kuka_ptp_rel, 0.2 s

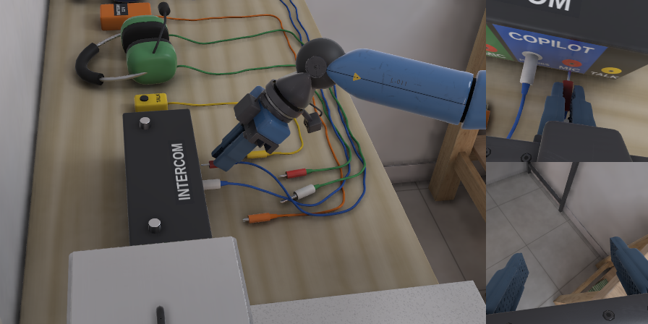R joints -24 -12 118 9 -59 140, 468 -7 127, 61 43 -67, 76 -54 35, 94. L joints 56 20 70 -23 -57 38, 358 753 51, 4 64 -77, 100 -6 -1, 11. Torso joints 780. Base. Camera -428 942 772, 71 -20 -67, -23 -97 4

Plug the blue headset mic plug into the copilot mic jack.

L: PTP_REL {A1 0.48, A2 0.63, A3 -0.75, A4 0.73, A5 0.86, A6 -0.86}
L: GRIP(0.1)
